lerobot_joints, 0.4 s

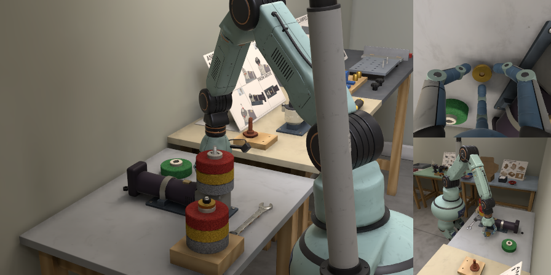R joints 28 35 108 8 30 -109, 402 -225 32, 1 0 -100, 27 96 0, 48, tips 0 -32 147, 28 16 146, -28 16 146. Torso joints 267. Base. Camera -313 1078 747, 46 -81 -36, -87 -49 -2
{"j1.pos": 27.7, "j2.pos": 34.5, "j3.pos": 108.3, "j4.pos": 8.1, "j5.pos": 29.7, "j6.pos": -109.0, "grip.pos": 34, "thumb_x.pos": 0.0, "thumb_y.pos": -32.0, "thumb_z.pos": 146.8, "index_x.pos": 27.9, "index_y.pos": 15.7, "index_z.pos": 146.4, "middle_x.pos": -27.8, "middle_y.pos": 15.7, "middle_z.pos": 146.4, "t1.pos": 267.1, "forward.pos": 0.0, "left.pos": 0.0, "turn_left.pos": 0.0}

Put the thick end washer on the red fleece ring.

{"j1.pos": 27.6, "j2.pos": 35.8, "j3.pos": 108.2, "j4.pos": 8.4, "j5.pos": 28.5, "j6.pos": -109.1, "grip.pos": 34, "thumb_x.pos": 0.0, "thumb_y.pos": -32.0, "thumb_z.pos": 147.0, "index_x.pos": 28.5, "index_y.pos": 15.9, "index_z.pos": 146.6, "middle_x.pos": -28.4, "middle_y.pos": 15.8, "middle_z.pos": 146.5, "t1.pos": 267.1, "forward.pos": -0.2, "left.pos": 0.2, "turn_left.pos": 0.0}
